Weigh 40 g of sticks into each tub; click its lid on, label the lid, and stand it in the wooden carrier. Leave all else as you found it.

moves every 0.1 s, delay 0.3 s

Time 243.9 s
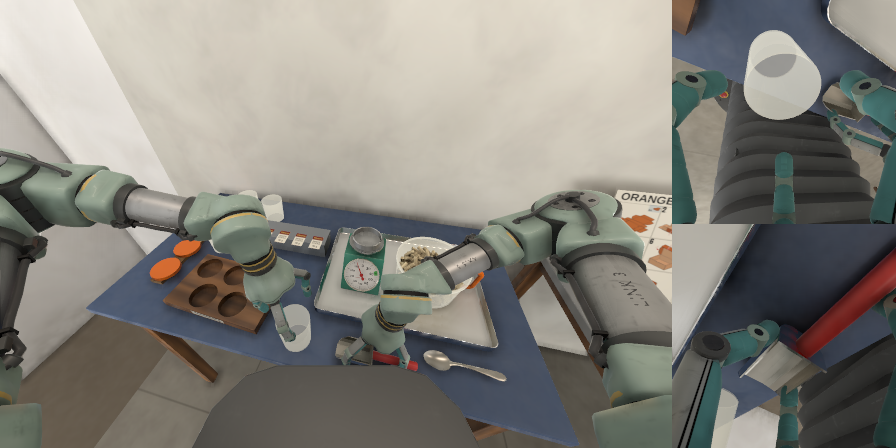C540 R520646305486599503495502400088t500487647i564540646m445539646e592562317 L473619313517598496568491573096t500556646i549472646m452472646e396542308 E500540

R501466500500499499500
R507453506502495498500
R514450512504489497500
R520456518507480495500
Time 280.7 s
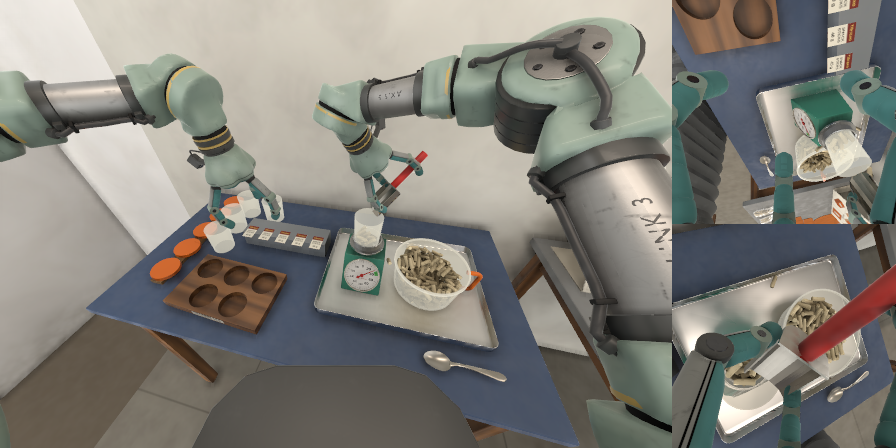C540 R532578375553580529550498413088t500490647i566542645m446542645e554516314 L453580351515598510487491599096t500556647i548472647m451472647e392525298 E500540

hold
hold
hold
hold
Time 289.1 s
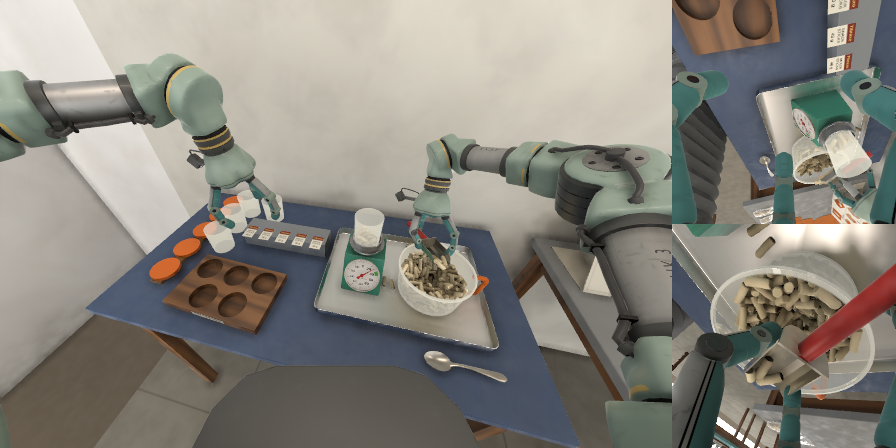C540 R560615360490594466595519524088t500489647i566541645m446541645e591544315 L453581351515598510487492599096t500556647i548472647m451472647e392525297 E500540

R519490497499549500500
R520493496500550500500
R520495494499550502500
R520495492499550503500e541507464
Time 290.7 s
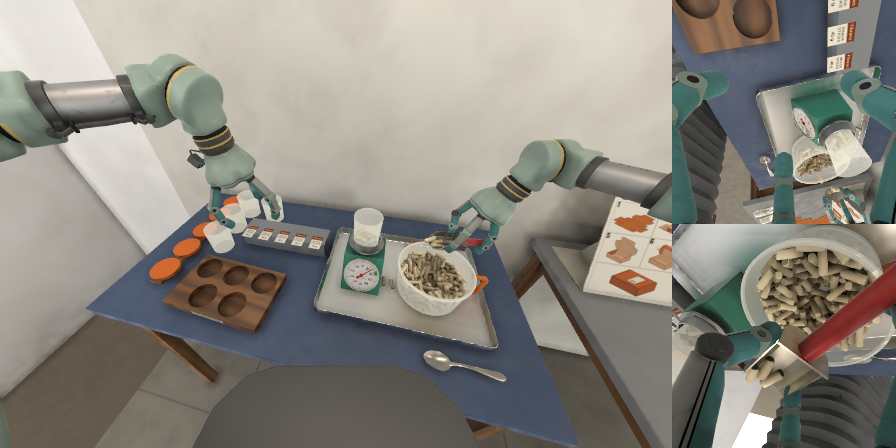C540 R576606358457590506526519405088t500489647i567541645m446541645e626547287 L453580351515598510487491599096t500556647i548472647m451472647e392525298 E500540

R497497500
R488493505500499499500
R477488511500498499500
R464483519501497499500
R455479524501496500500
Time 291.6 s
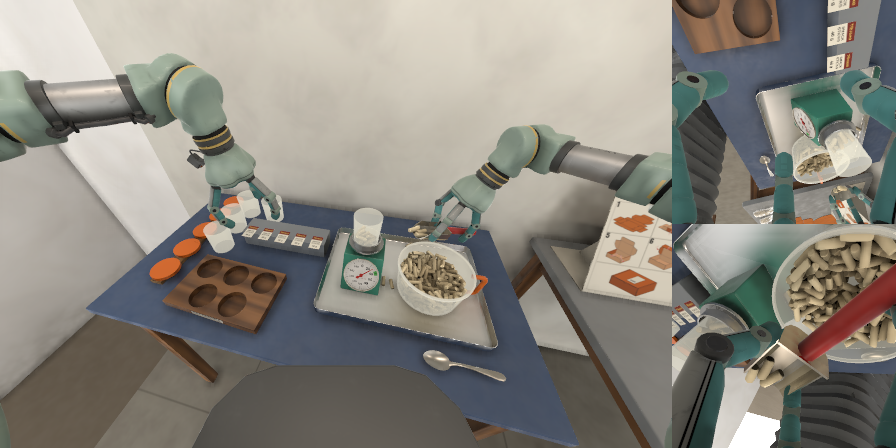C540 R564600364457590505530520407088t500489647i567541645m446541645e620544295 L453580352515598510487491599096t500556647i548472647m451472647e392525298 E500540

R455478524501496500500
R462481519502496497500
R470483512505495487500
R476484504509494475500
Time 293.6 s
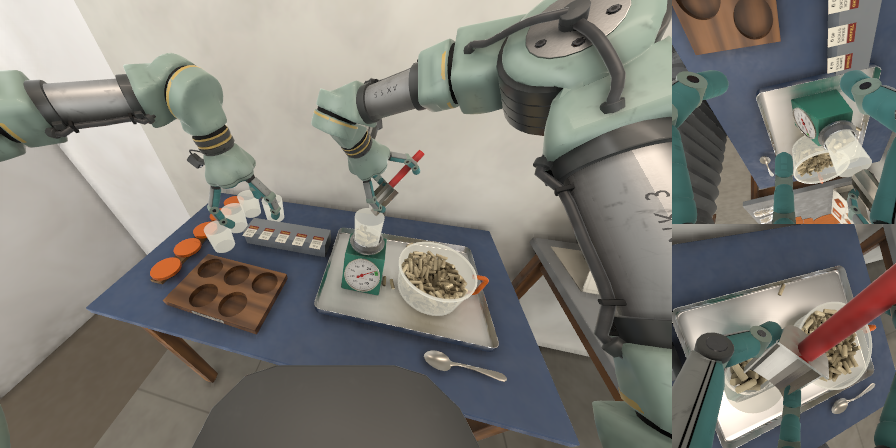C540 R530578376552578536555502416088t500489647i566541645m446541645e551510310 L453580351515598510487491599096t500556647i548472647m451472647e393525298 E500540

hold
R502484497
R506473495500502500500
R520475487500509500500
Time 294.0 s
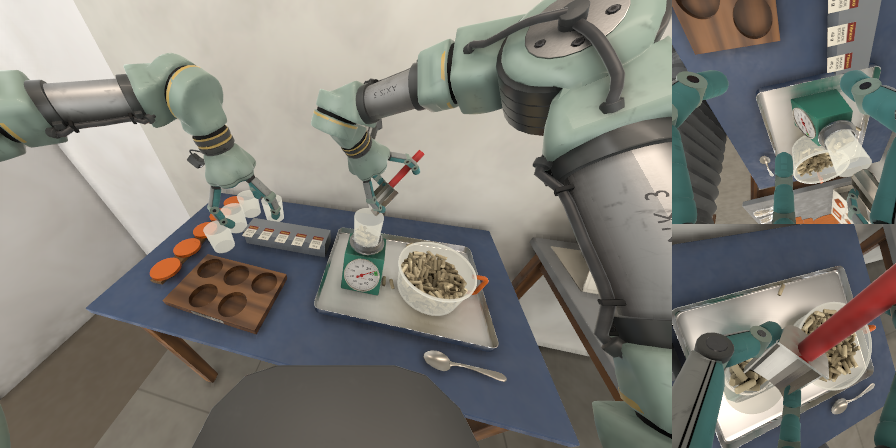C540 R530578376552578536555502416088t500489647i566541645m446541645e550510310 L453580351515598510487491599096t500556647i548472647m451472647e392525298 E500540

R535493478500517500500e520496497
R548513470500522501500
R553524468500524501500
R554530467500525501500e540515506
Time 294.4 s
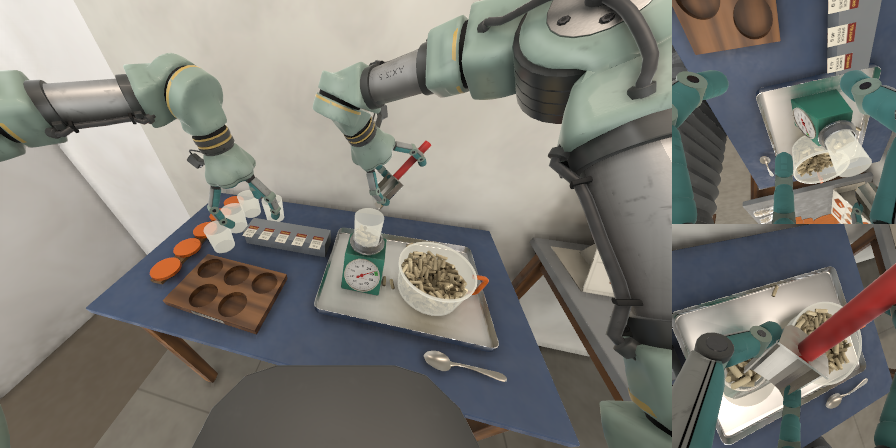C540 R533572374553578533550502414088t500489647i566541645m446541645e551507308 L453580351515598510487491599096t500556647i548472647m451472647e392525298 E500540

R553531467500525501500e542520507
R553532467500525501500e544522506
R553531467500525501500e543521503
R554532466500525501500e545525501
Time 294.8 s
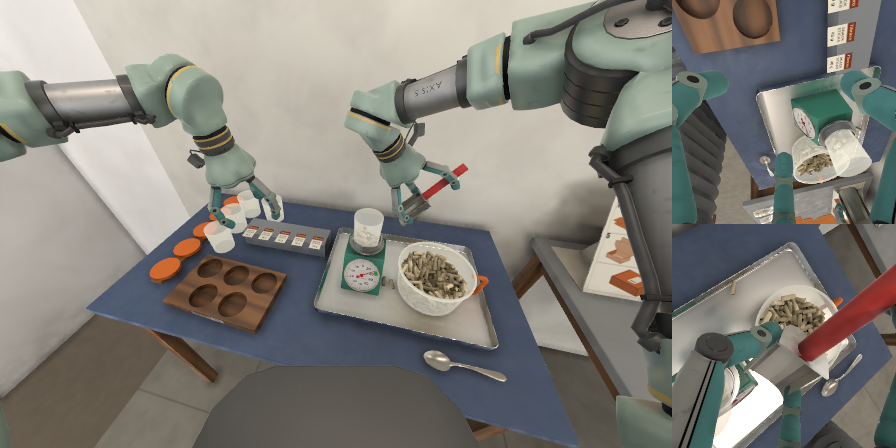C540 R551580363559579517524503403088t500489647i566541645m446541645e563508308 L453580351515598510487491599096t500556647i548472647m451472647e392525298 E500540

R554532467500525501500e548529499
R554532467500525501500e548530496
R552530468500524500500e548532494
R547527470500522500500e544531492
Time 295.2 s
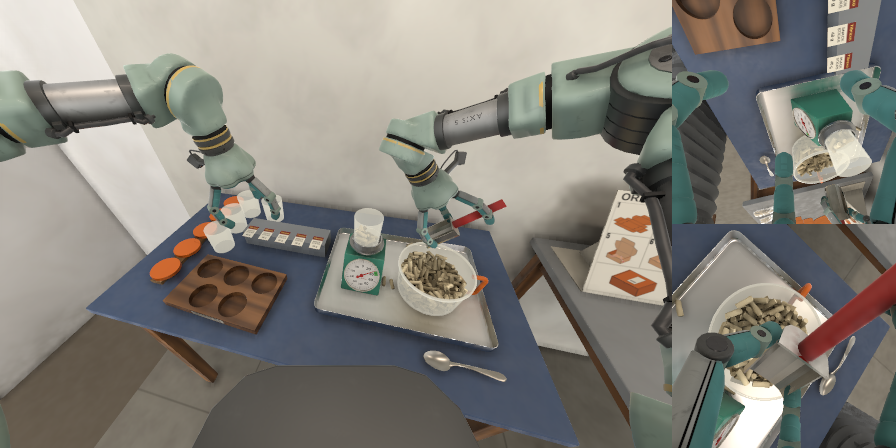C540 R569591352561579500495503400088t500489647i566541645m446541645e579515309 L453580351515598511487491599096t500556647i548472647m451472647e392525298 E500540

R538525476500518500500
R519531488500512500500
R501540499
R488546508
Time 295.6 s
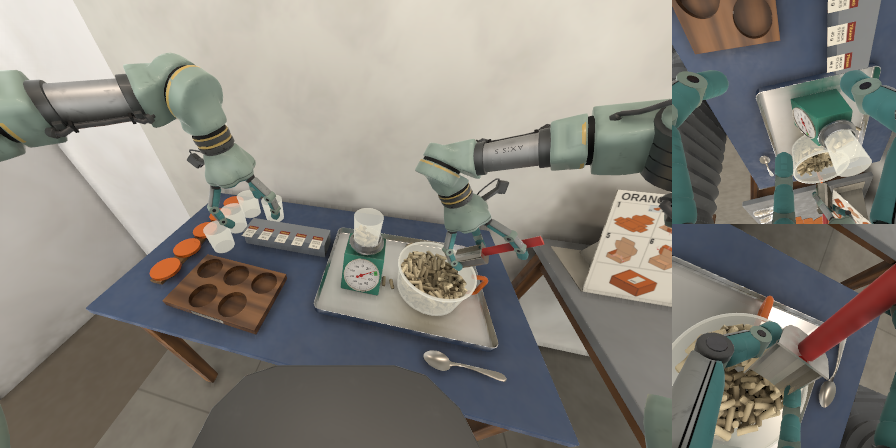C540 R586602341558580483468503405088t500489647i566541645m446541645e596525306 L453580351515598511487491599096t500556647i548472647m451472647e392525298 E500540

R484546510
R484539510
R486532508
R487526507500500501500
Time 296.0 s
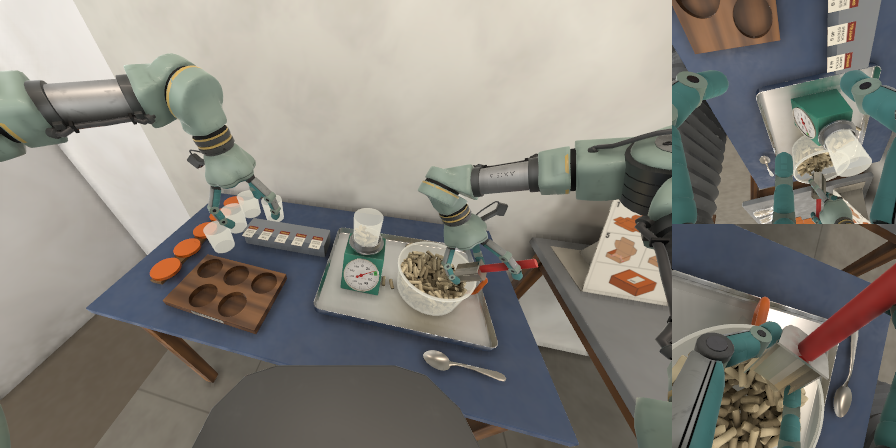C540 R587615341556580478461503408088t500489647i566541645m446541645e600535308 L453580352515598511487491599096t500556647i548472647m451472647e392525298 E500540

R488524506
R488519507499500500500
R488514507499499499500
R488506507501498501500
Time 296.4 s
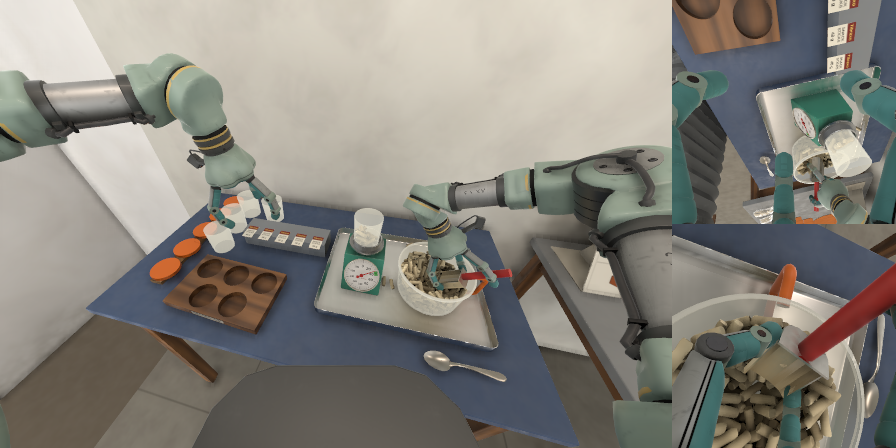C540 R582627344556580478460503408088t500489647i567541645m446541645e595544314 L453580351515598511487491599096t500556647i548472647m451472647e392525298 E500540

R488501507504496504500
R488497507506495508500
R488494508507494510500
R488491508508495512500
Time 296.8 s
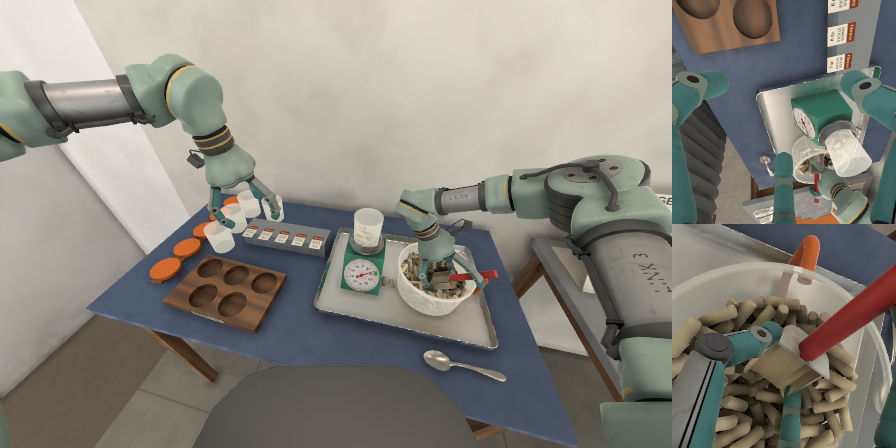C540 R578631347556580479461502408088t500489647i567541644m447542645e590549317 L453580351515598511487491599096t500556647i548472647m451472647e392525298 E500540

R489488507508495512500
R493485504509496514500
R498482501510497516500
R505481497511499519500
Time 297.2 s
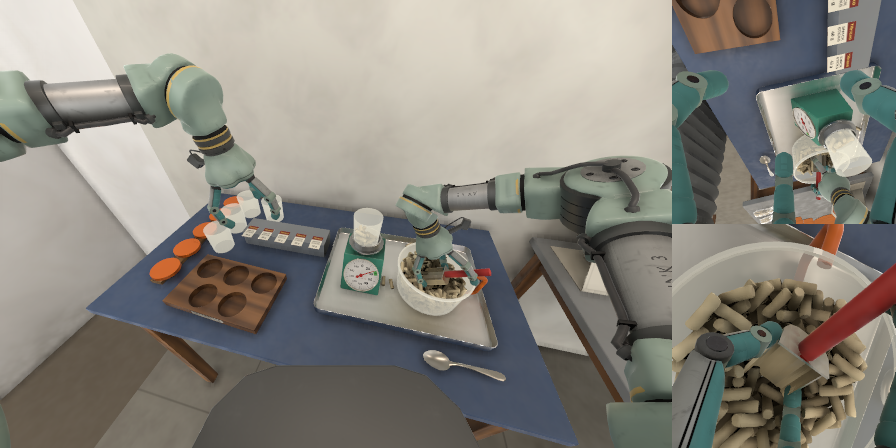C540 R574630350547587488467505406088t500489647i567541645m447542645e593548315 L453580352515598510487491599096t500556647i548472647m451472647e392525298 E500540

R509482494512500521500
R513483492514500524500
R516484490516500528500
R520486487517500531500
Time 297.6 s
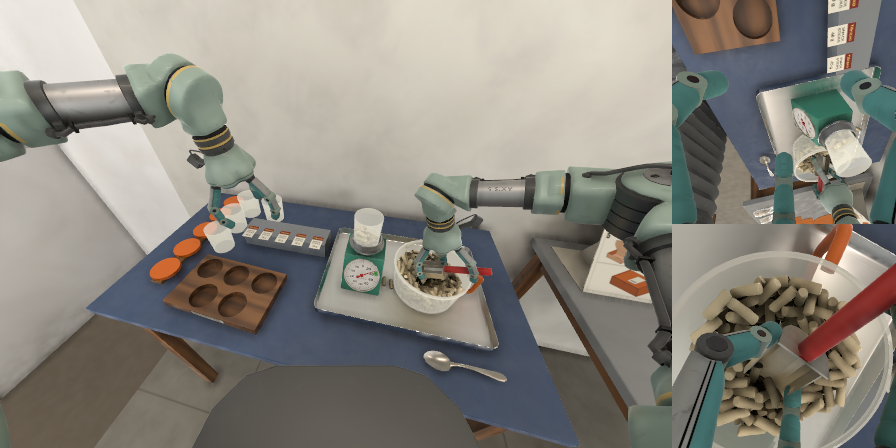C540 R573625350530595500468510406088t500489647i567541645m446541645e605547308 L453580351515598510487491599096t500556647i548472647m451472647e392525298 E500540

R522486487517498532500
R515482496512487526500
R504477507507475518500
R494474517503465511500
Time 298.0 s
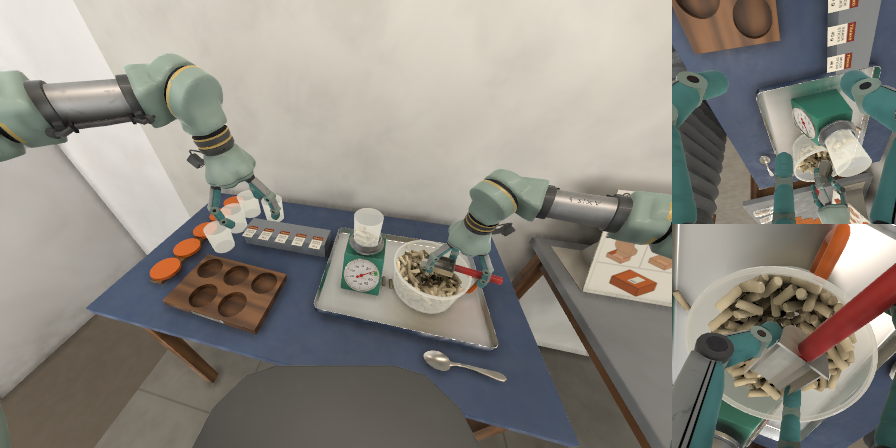C540 R578621348498598517464516408088t500489647i567541645m446541645e625552290 L453580351515598510487491599096t500556647i548472647m451472647e392525298 E500540

R490474521501461508500
R490474522501460508500
R491474519502462508500
R493481512502473506500
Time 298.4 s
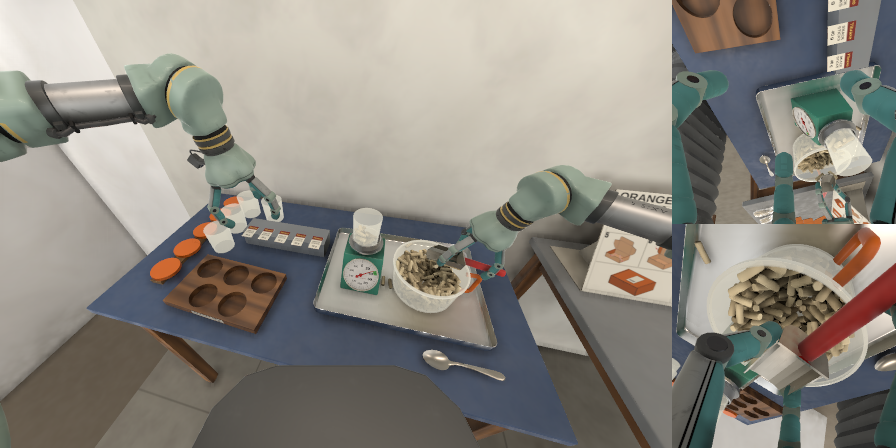C540 R578614351471593520487517402088t500489647i567541645m446541645e633556278 L453580352515598511487491599096t500556647i548472647m451472647e391525299 E500540

hold
R498496500
hold
hold
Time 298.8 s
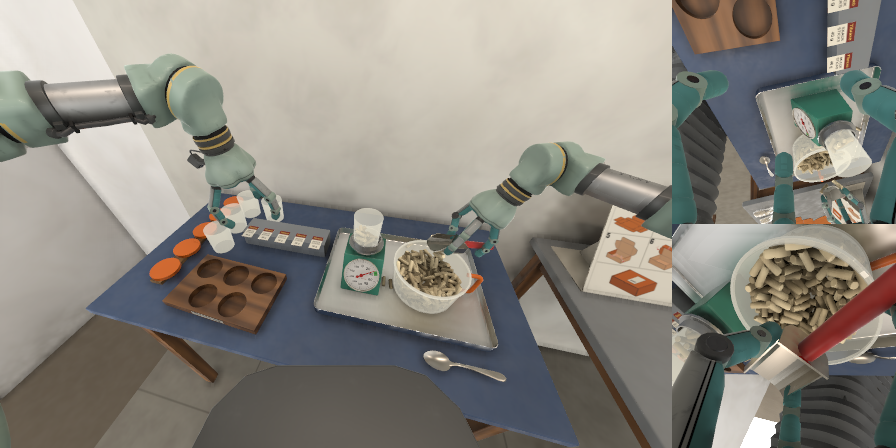C540 R576606356457590507525519405088t500489647i567541645m446541645e628553286 L453580351515598510487491599096t500556647i548472647m451472647e392525298 E500540

hold
hold
R499499500
hold
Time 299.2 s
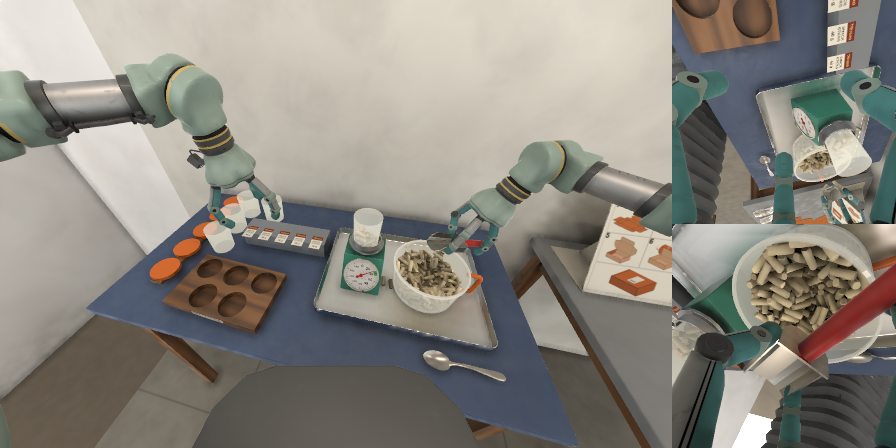C540 R575606357457590507526520406088t500489647i567541645m446541645e628553287 L453580352515598511487491599096t500556647i548472647m451472647e392525298 E500540

hold
hold
hold
R500498499
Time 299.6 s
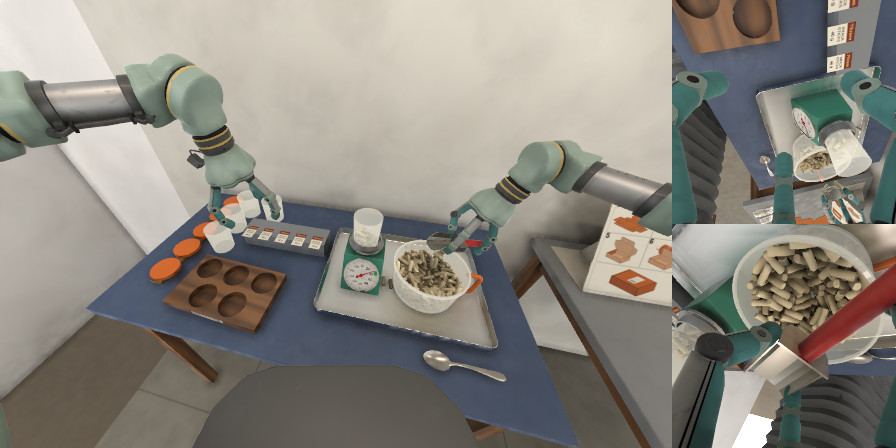C540 R575606357457590507526520406088t500489647i567541645m446541645e627553287 L453580352515598510487491599096t500556647i548472647m451472647e392525298 E500540

hold
hold
hold
hold
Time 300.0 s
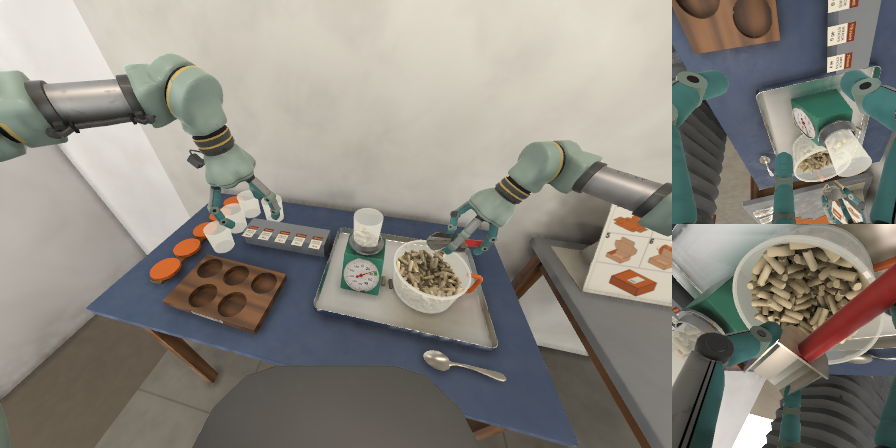C540 R575606357457590507526520406088t500489647i567541645m446541645e627553287 L453580351515598510487491599096t500556647i548472647m451472647e392525298 E500540

hold
hold
hold
hold
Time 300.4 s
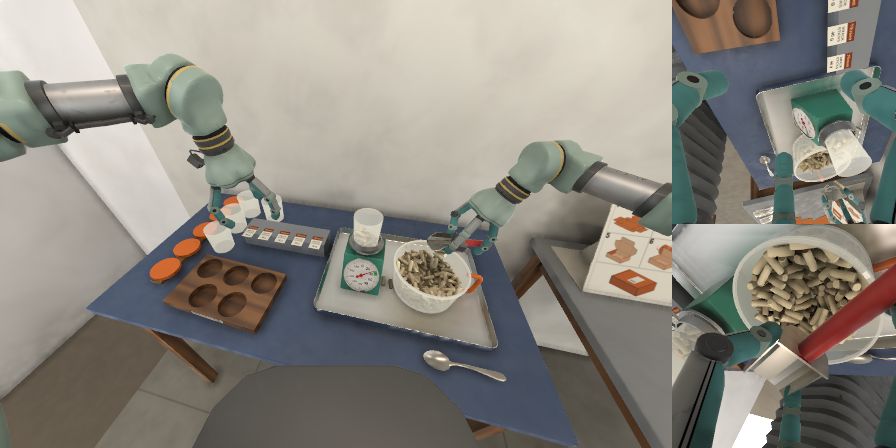C540 R576606357457590507526520405088t500489647i567541645m446541645e627553287 L453580351515598510487491599096t500556647i548472647m451472647e392525298 E500540

hold
hold
hold
hold
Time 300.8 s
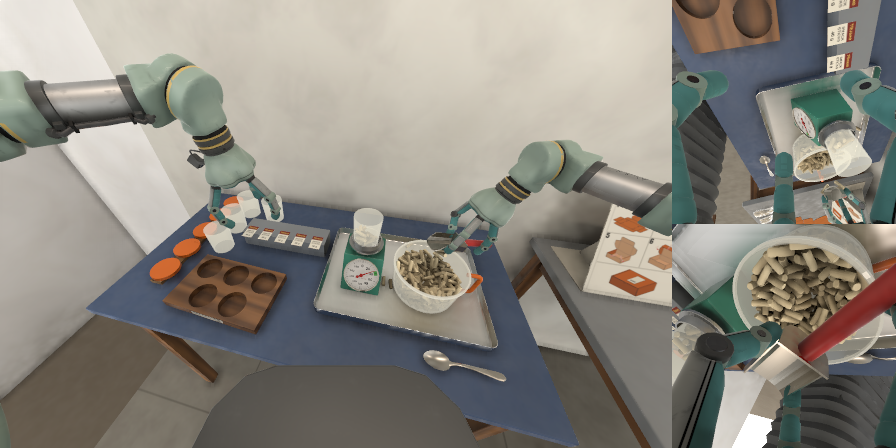C540 R576606357457590507526520405088t500489647i567541645m446541645e627553287 L453580351515598510487491599096t500556647i548472647m451472647e392525298 E500540

hold
hold
hold
hold
